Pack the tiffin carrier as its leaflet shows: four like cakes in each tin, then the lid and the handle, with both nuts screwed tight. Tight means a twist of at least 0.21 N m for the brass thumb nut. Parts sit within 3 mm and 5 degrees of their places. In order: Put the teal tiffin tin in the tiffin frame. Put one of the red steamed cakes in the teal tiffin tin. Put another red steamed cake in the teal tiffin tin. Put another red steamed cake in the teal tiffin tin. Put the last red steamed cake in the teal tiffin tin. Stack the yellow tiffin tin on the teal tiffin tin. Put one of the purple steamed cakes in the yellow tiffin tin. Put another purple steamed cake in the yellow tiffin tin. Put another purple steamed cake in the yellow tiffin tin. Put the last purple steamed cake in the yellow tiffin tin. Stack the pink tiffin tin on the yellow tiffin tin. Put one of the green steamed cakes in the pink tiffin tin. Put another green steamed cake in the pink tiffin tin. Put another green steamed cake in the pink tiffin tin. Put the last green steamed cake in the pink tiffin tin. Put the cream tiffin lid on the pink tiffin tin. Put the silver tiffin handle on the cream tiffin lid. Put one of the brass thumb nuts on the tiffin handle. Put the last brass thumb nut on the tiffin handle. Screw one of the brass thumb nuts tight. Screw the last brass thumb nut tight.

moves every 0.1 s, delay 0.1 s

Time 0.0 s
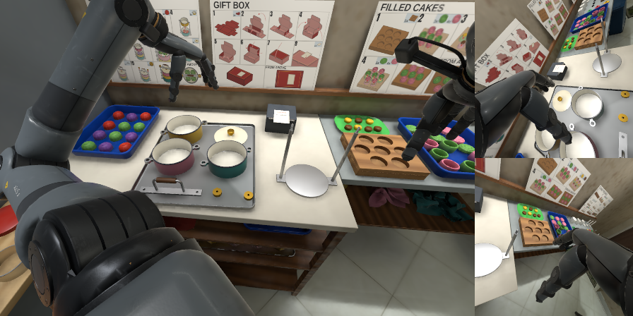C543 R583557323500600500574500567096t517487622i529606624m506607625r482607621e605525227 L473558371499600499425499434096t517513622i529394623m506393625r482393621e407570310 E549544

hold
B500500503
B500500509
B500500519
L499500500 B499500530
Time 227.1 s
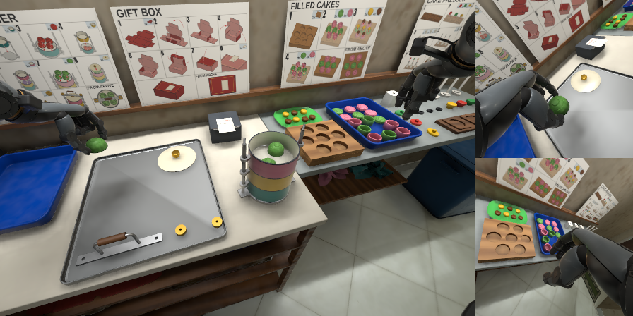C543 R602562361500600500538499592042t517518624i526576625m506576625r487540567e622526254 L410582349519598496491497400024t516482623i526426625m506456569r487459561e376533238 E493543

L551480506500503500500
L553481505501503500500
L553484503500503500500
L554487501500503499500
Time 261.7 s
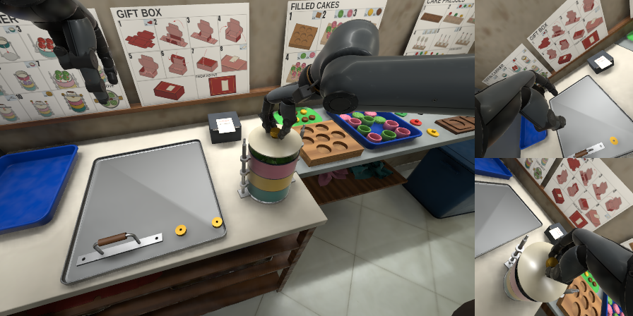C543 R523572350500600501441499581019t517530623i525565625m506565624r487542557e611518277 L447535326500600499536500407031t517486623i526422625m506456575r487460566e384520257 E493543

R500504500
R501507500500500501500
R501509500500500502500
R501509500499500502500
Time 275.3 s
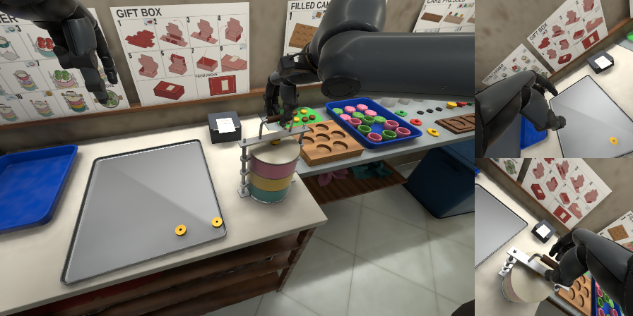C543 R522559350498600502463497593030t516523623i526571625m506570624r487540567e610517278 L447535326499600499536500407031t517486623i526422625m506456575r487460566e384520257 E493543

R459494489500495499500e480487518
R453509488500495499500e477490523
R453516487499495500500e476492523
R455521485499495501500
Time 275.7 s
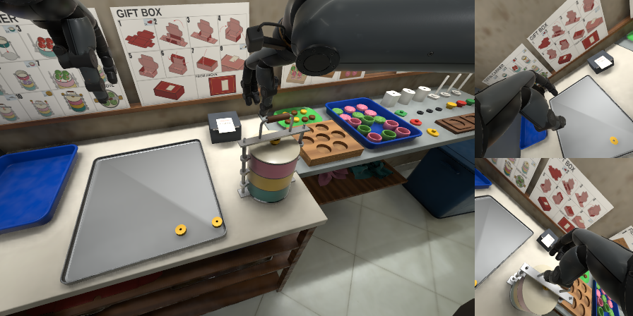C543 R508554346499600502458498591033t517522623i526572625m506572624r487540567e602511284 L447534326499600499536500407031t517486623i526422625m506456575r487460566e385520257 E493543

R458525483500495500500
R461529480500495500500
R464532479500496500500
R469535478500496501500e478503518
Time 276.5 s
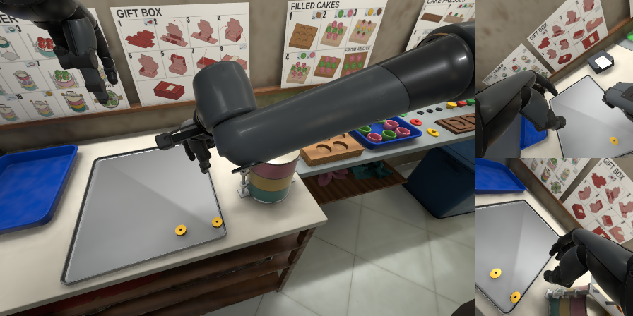C543 R477581328500600500447499585033t517522623i526572625m506572624r487540567e581513302 L447535326499600499536500407031t517486623i526422625m506456575r487460566e385520257 E493543

R480541476500497500500
R480542475500497500500
R481541477500497500500
R484543480500497501500e472526514
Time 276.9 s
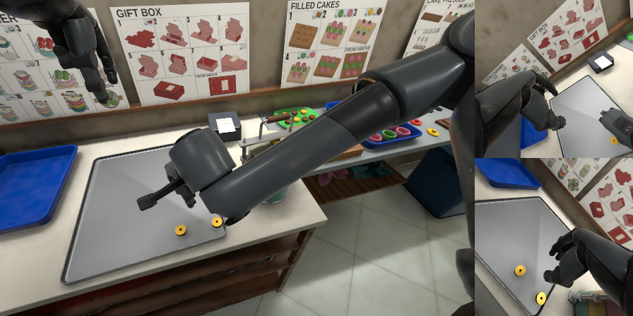C543 R468599318500600500443500582033t517522623i526572625m506572624r487540567e569521310 L447535326499600499536500407031t517486623i526422625m506456575r487460566e385520257 E493543

R487542484500498501500
R493526490
R498508496
R500500500
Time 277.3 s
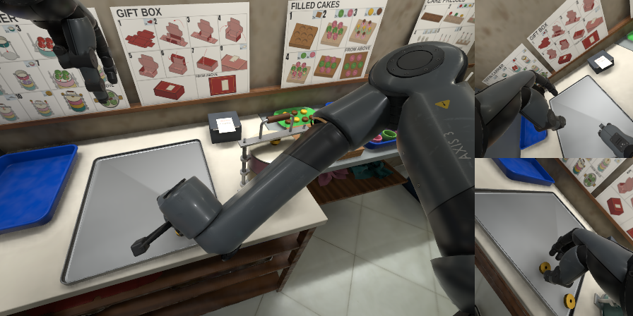C543 R463615311499600500441500581033t517522623i526572625m506572624r487540567e559531315 L447535326500600499536500407031t517486623i526422625m506456575r487460566e385520257 E493543

hold
R500501500
R500508500500499499500
R501514499
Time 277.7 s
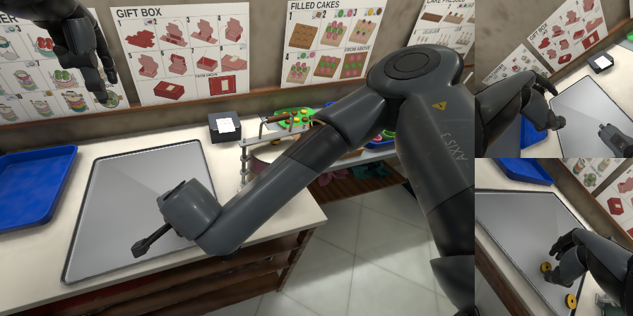C543 R463616311499600500441499581033t517522623i526572625m506572624r487540567e559531315 L447535326500600499536500407031t517486623i526422625m506456575r487460566e385520257 E493543

R501515499
R501513500
R500507500
hold
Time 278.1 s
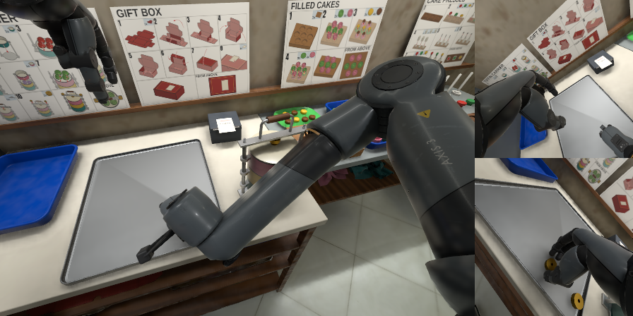C543 R463622310500600500440500580033t517522623i526572625m506572624r487540567e557536316 L447535326500600499536500407031t517486623i526422625m506456575r487460566e385520257 E493543

hold
Rt500502500i500497500m500497500
Rt500508500i499492500m500492500
Rt500503500i500497500m500498500
Rt500508499i500496499m500497499r500500499
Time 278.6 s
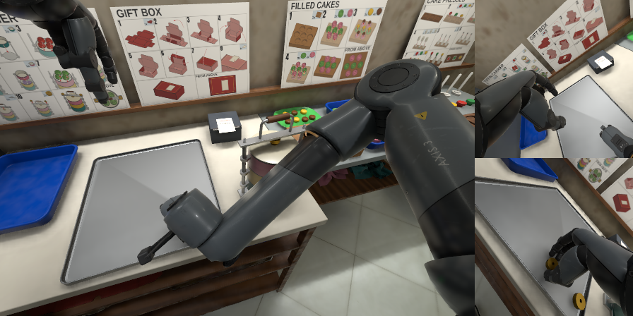C543 R463622310500600500440500580027t517524623i525568625m506568625r487540567e557536317 L447535326500600499536500407031t517486623i526422625m506456575r487460566e385520257 E493543

Rt501519495i499491497m500492497r500500497
Rt503529489i499485495m500486494
R500497500t503528489i499485495m500486494r500500497
R501482501t502521493i499487496m500489496r500500497e505486497
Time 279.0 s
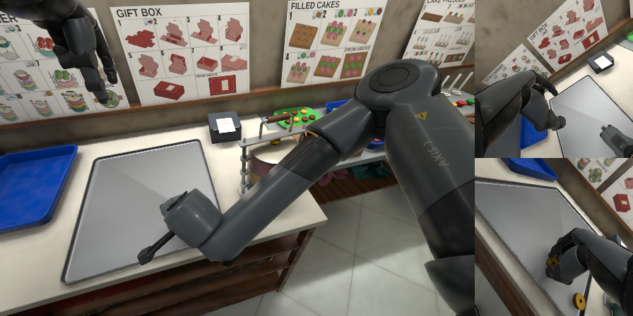C543 R463622310500600500440500580018t517531623i525565624m506566624r487540564e558536316 L447535326500600499536500407031t517486623i526422625m506456575r487460566e385520257 E493543

R503466505t502517495i499488497m500490497r500500497e510474493
R507458513500499500500t502519493m500489496r500500497e521470490
R512457520500497500500t502518494i499489497m500490497r500500497e527471486
R514456525500496500500e529471483
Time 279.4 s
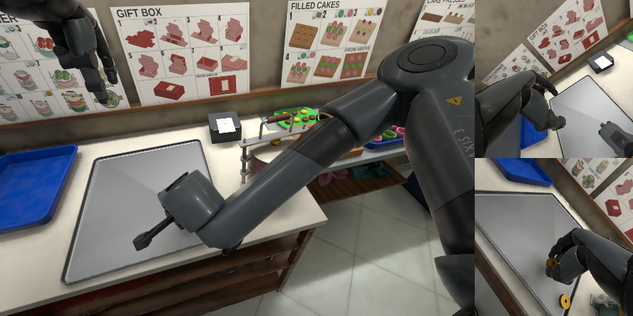C543 R464610313500600500440500580018t517530623i525565624m506565624r487540561e563527314 L447535326500600499536500407031t517486623i526422625m506456575r487460566e385520257 E493543

R514456526500497500500t503520493i499488496m500490496r500501498
R514456526500497500500t503523492i499487496m500488495r500501498
R516457525500497499500t503522492m500489495
R519459524500496499500t502520493i499488496m500490496r500501499
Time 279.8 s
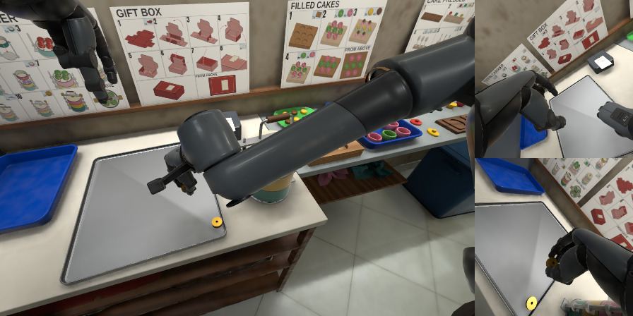C543 R470591324499600500435499576018t517531623i525565624m506565624r487541558e575516306 L447534326500600499536500407031t517486623i526422625m506456575r487460566e385520257 E493543

R524461523500496500500t502519494i499489497
R531465521500496500500t503522492i499488496m500489495r500501499e529491478
R536468518500495500500t503525491i499486496m500488495e530494476
R541473516500494500500t503528489i499485495m500486494e532500475
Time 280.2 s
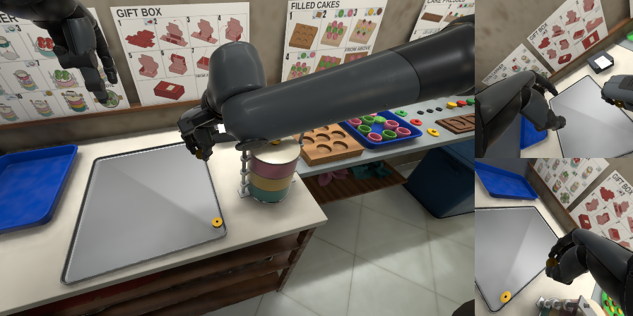C543 R481574334499600501431499572018t517530623i525565624m506565624r486542557e587511298 L447535326500600499535500407031t517486623i526422625m506456575r487460566e385520257 E493543

R543478514500494499500
R540490511500495499500
R533501508500496499500
R519505505t503525490i499486495m500488495
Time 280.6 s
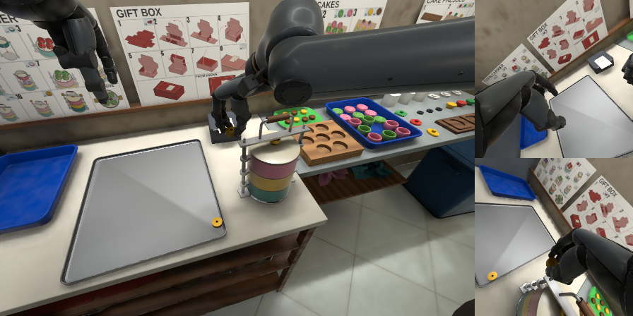C543 R498565341499600501425499566017t517531623i525565624m506565624r486543556e600513288 L447535326500600499535500407031t517486623i526422625m506456575r487460566e384520257 E493543

R505505502t503522492i499488496m500489496
Rt503518494i499489497m500491497
Rm500491496
hold
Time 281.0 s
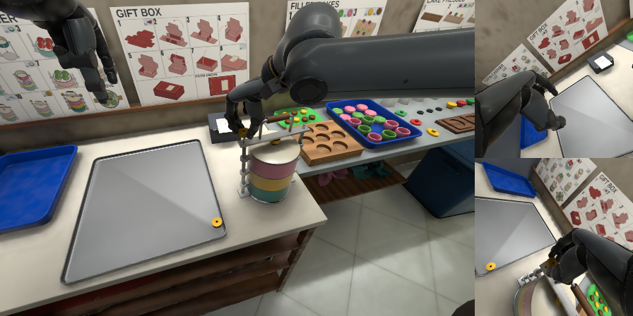C543 R503567342500600501424499565018t517530623i525565624m506565624r486543556e603515286 L447535326500600499536500407031t517486623i526422625m506456575r487460566e385520257 E493543

hold
R502502500501500502500
R503504500502500503500
R503505500
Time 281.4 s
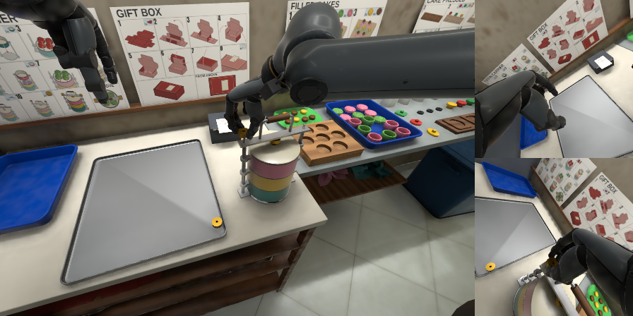C543 R503567342498600502424497565018t518530623i525565625m506565624r486543556e605516285 L447535326500600499536500407031t517486623i526422625m506456575r487460566e385520257 E493543

R502504500
R500504500
R499504500
R500505500
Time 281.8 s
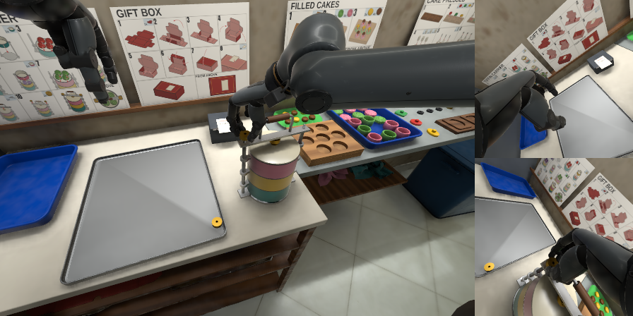C543 R504569342497600503424496565018t518530623i525565625m506565624r486543556e605516285 L447535326500600499536500407031t517486623i526422625m506456575r487460566e385520257 E493543

R501505500
R501503499
R500501500t501520493i499488496m500490496
R500501500t501523491i499486495m500489495
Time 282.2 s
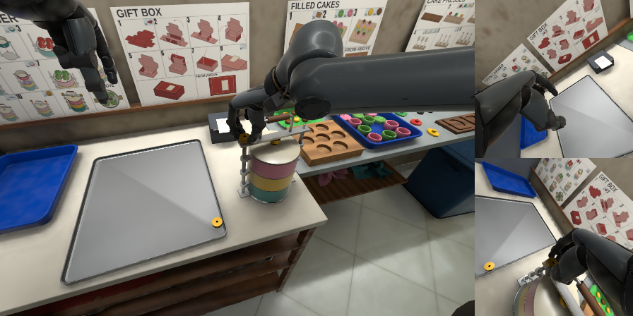C543 R504571342497600503424496565018t518531623i525565625m506565624r486543556e605517285 L447535326500600499536500407031t517486623i526422625m506456575r487460566e385520257 E493543

Rt501526490i499485495m500487495
Rt501521493i499488496m500490496
Rt501507498i500496499m500496499
Rt501499500i500501500m500501500
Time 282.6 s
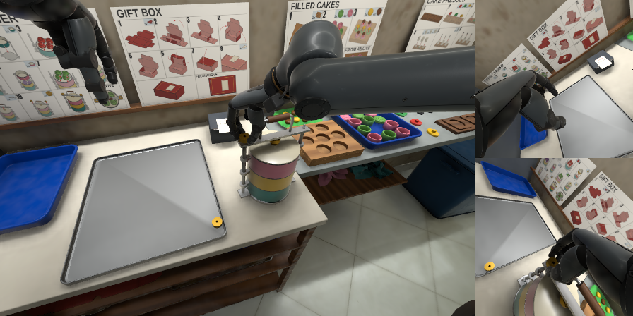C543 R504571342497600503424496565019t517530623i525566625m506565624r486543556e605517285 L447535326500600499536500407031t517486623i526422625m506456575r487460566e385520257 E493543

Rt501499500i500501500m500501500
Rt500498500i500502500m500502500
Rt500498500i500502500m500502500
Rt500497500i500503500m500503500
Rm500503500
Rt500498500m500501500r500499502
Rt500498500r500499505
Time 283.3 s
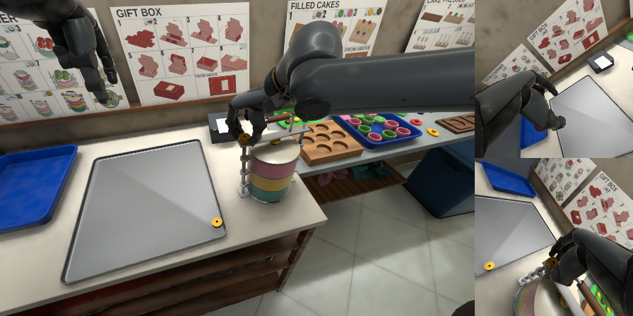C543 R504571342497600503424496565027t518526623i526570625m506570624r486543556e605517285 L447535326500600499536500407031t517486623i526422625m506456575r487460566e385520257 E493543

Rr500500506
Rt499498501m500500501r500499506
Rr500499505
Rm500501500r500499504
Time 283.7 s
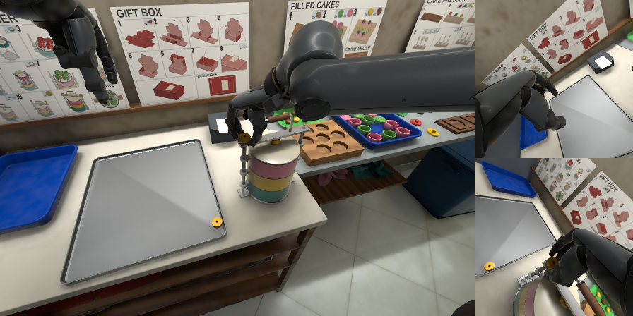C543 R504571342497600503424496565029t517524623i526570625m506570624r487541562e605517285 L447535326500600499536500407031t517486623i526422625m506456575r487460566e385520257 E493543

hold
R500497500t500498500i500502500m500502500
R498480499
R494465498500499500500e495488497
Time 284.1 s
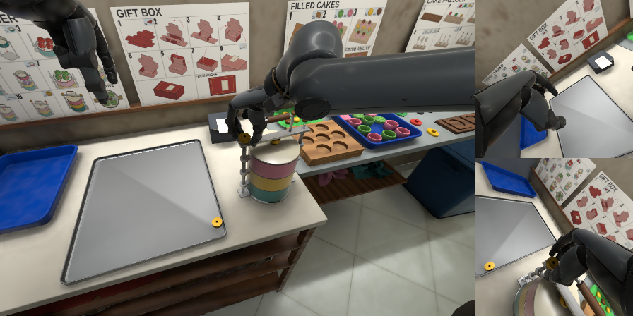C543 R504571342497600503424496565031t517523624i526571625m506571625r487540566e605517285 L447535326500600499536500407031t517486623i526422625m506456575r487460566e385520257 E493543

R485475494500493500500e490489503
R476496491500486499500e486494512
R472513490499483499500
R473522489499483500500
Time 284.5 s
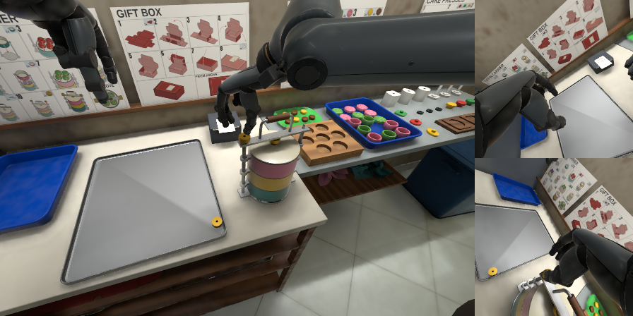C543 R496562340498600502416497554034t517521624i526572625m506572625r487541566e600513289 L447534326499600500536500407031t517486623i526422625m506456575r487460566e385520257 E493543

R477529486500484500500
R481533483500486500500
R487539480500487500500e493509512
R494544479500489500500e497510509
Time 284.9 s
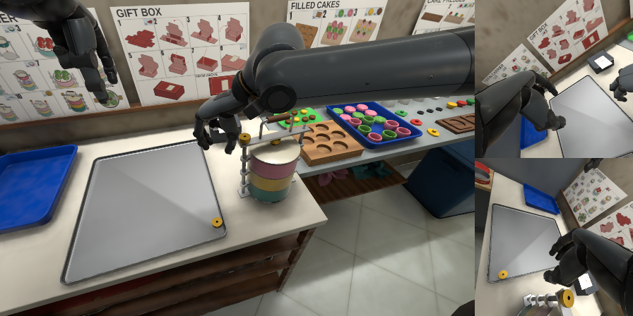C543 R487574334498600501406498535034t517521624i526572625m506572625r487541566e596516294 L447535326499600499536500407031t517486623i526422625m506456575r487460566e385520257 E493543

R498546479500490500500e498514509
R500545479500490500500e499516509
R500546478500490500500e498517510
R500546479500491500500
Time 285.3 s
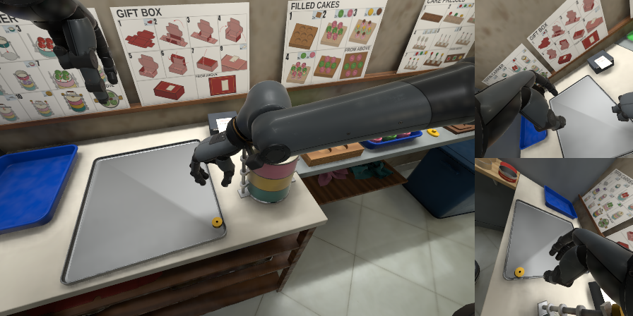C543 R486593325499600501402499519034t517521624i526572625m506572625r487541566e594521298 L447535326500600499536500407031t517486623i526422625m506456575r487460566e385520257 E493543

R500546482499492500500
R501543486499493500500
R501527492500496500500
R500509497
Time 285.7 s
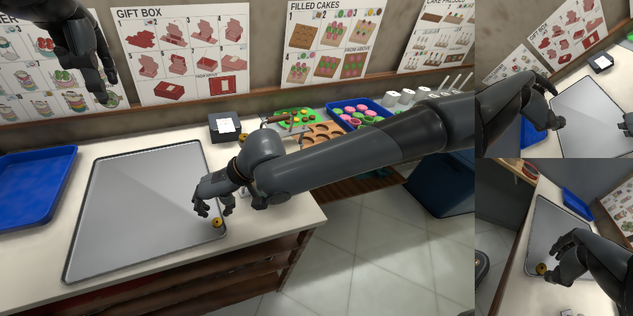C543 R486613317499600500400499507034t517521624i526572625m506572625r487541566e593531304 L447535326500600499536500407031t517486623i526422625m506456575r487460566e385520257 E493543

hold
hold
hold
hold
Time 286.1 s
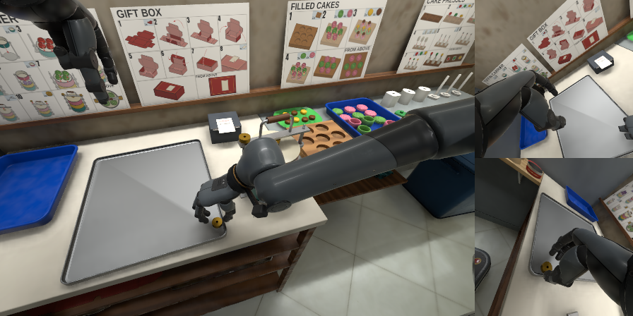C543 R486616316499600500400499506034t517521624i526572625m506572625r487541566e593533304 L447535326500600499536500407031t517486623i526422625m506456575r487460566e385520257 E493543

R501500501
hold
hold
hold
R509502501500500496500
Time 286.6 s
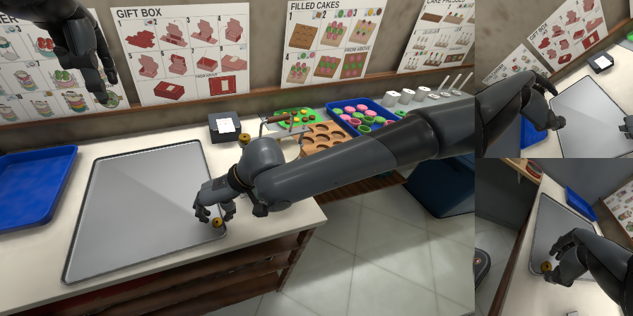C543 R486616317499600500400499506034t517521624i526572625m506572625r487541566e593533304 L447535326500600499536500407031t517486623i526422625m506456575r487460566e385520257 E493543

R517503500500500492500
R516504499499500493500e499491497
R510505499499500495500
R504505500
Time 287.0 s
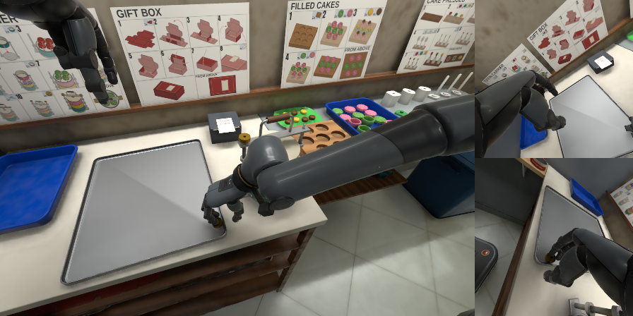C543 R492617317508600500400508506034t517521624i526572625m506572625r487541566e593530303 L447535326500600499536500407031t517486623i526422625m506456575r487460566e384520257 E493543

R500505500
R496503499
R493501497
R492501497
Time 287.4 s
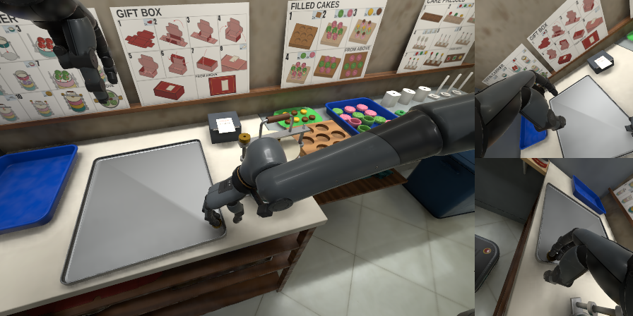C543 R492618316509600500401509506033t517521624i526571624m506572625r487541566e592530304 L447535326499600499536500407031t517486623i526422625m506456575r487460566e384520257 E493543

R491501498m500501500
R491501497
R491501497
R491500498i500503501
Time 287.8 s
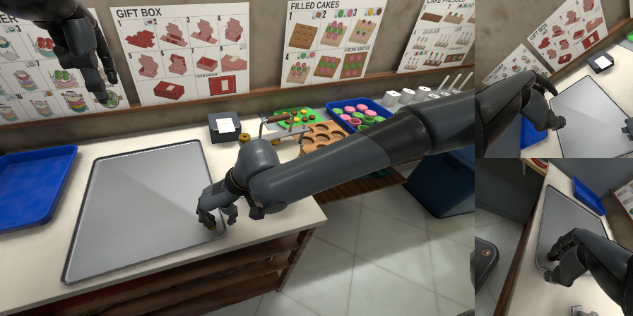C543 R488618315509600500401509506033t517521624i526570624m506571624r487541566e590531306 L447535326499600499536500407031t517486623i526422625m506456575r487460566e385520257 E493543

R492500498
R495497499i500503501
R497495499i500503500
R490496500501500505500i500501500
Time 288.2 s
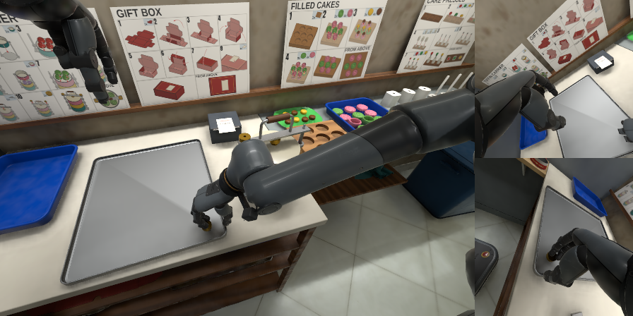C543 R485618314509600500401509506035t517521624i526573625m506572625r487541566e587531307 L447535326500600499536500407031t517486623i526422625m506456575r487460566e385520257 E493543

R483498501501500510500i500499500
R487500501501500508500i500499500
hold
hold
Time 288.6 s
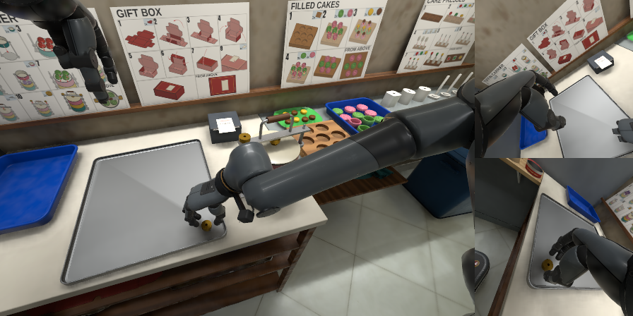C543 R480617314499600501400499506035t517521624i526573625m506572625r487541566e588535308 L447535326500600499536500407031t517486623i526422625m506456575r487460566e385520257 E493543

hold
hold
hold
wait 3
R499510499
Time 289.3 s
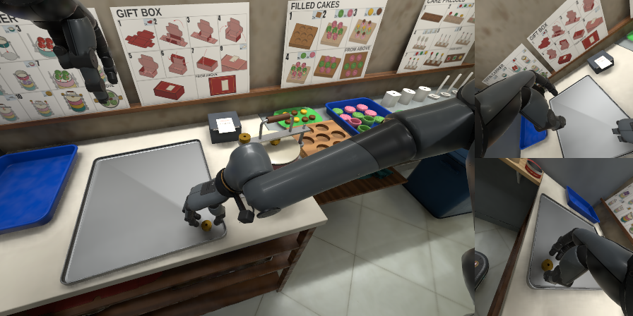C543 R480617315499600501400499506034t517521624i526572625m506572625r487541566e588535308 L447535326500600499536500407031t517486623i526422625m506456575r487460566e385520257 E493543

R498518499
R498514499
hold
hold
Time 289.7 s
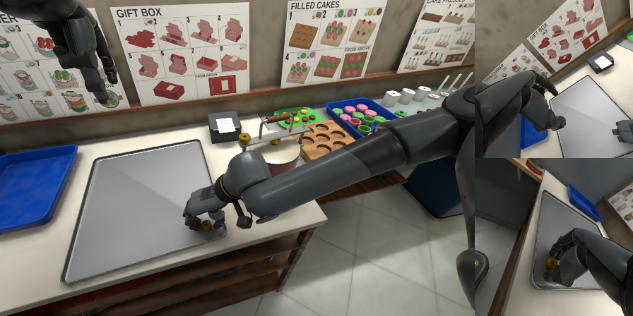C543 R479622314499600501400499506034t517521624i526572625m506572625r487541566e587539309 L447535326500600499536500407031t517486623i526422625m506456575r487460566e385520257 E493543

hold
hold
Li500499500
Lt500502501i500495501m500500504
Lt500510501i501487501m500495522
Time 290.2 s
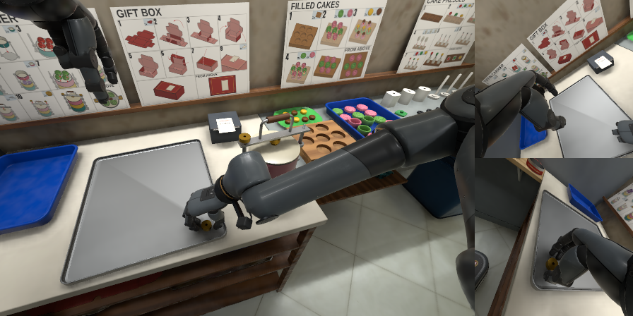C543 R479622314499600501400499506034t517521624i526572625m506572625r487541566e587540309 L447535326500600499536500407032t517487624i526421625m506456575r487460566e385520257 E493543

Lt500519500i502479500m500471543
Lt500522498i502480498m500448542
Lt500516497i501487497m500446524
Lm500467505
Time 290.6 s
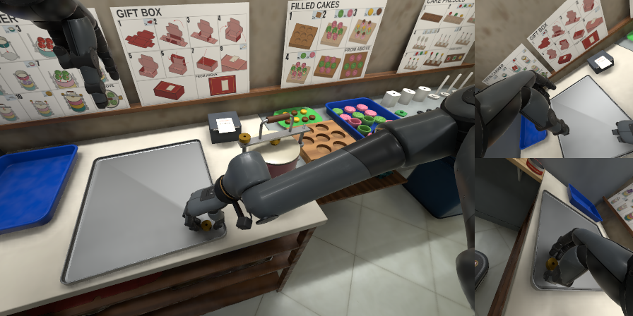C543 R479622314499600501400499506034t517521624i526572625m506572625r487541566e587540309 L447535326500600499536500407074t517505624i528399625m506429619r487460566e385520257 E493543

Li500496499m500484500
hold
Rt500502500i500497500m500499500 Lm500497500
Rt500507500i499493500m500493500
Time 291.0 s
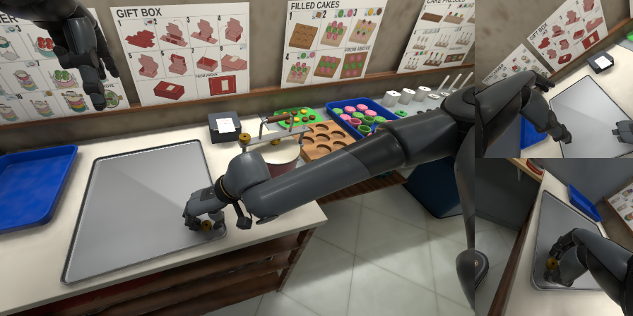C543 R479622314499600501400499506034t517521624i526572625m506572625r487541566e587540309 L447535326500600499536500407096t517512622i529395624m506394625r487460566e385520257 E493543

Rt500511500m500489500
Rt500505500i499493500m500495500
Rt500501499i500496499
Rt501513496i499493498m500494497r500500499
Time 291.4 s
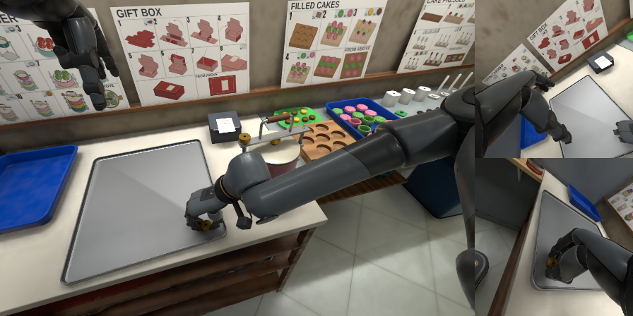C543 R479622314499600501400499506021t517527624i525565625m506566625r487541566e587540309 L447535326500600499536500407096t517512622i529394623m506393625r487460566e385520257 E493543

Rt503523492i499489496m500489495r500500497
hold
R500499500t502521493m500489496r500500497
R502486501r500500497e499484497
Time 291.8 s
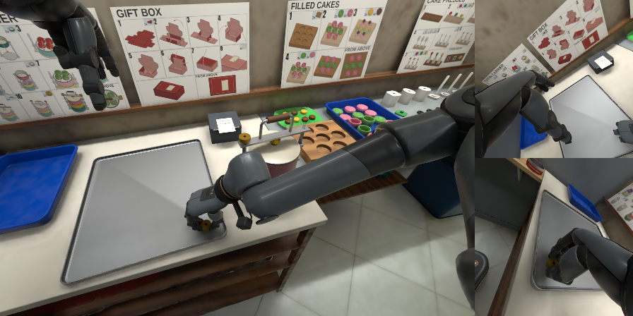C543 R479622314499600501400499506018t517530623i525563624m506565624r487541564e587539309 L447535326500600499536500407096t517512622i529394623m506393625r487460566e385520257 E493543

R505468502r500500497e503470491
R513457504500501500500t503522493i499489497r500500497
R523455507499502500500t503523492m500487495r500500497
R530455509499502500500t503527490i499487496m500486494
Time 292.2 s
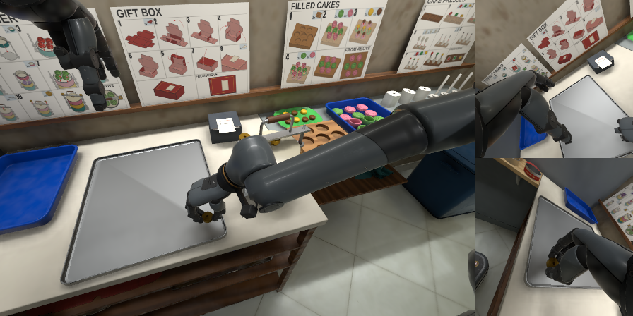C543 R482611315499600501400499507018t516530623i525563624m506565624r487541560e590529305 L447535326500600499536500407096t517512622i529394623m506393625r487460566e385520257 E493543

R531454509500502500500t504529488i499485494m500484493r500501498
R531455509500502499500t504529489i499486495
R531455509499502499500t504528489m500485493r500501499
R531455509499503499500r500501499
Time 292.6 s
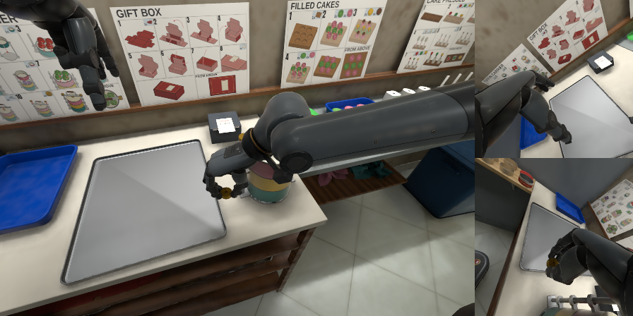C543 R495591320499600501401498510017t516530623i525563624m506565624r487541558e602521291 L447535326500600499535500407096t517512622i529394623m506393625r487460566e384520257 E493543

R531455510t504527490i499487496m500486494r500501499
R532456514500502499500
R533458517499503499500t503525491i499488496m500487495e511496478
R534462521499503500500e507497483
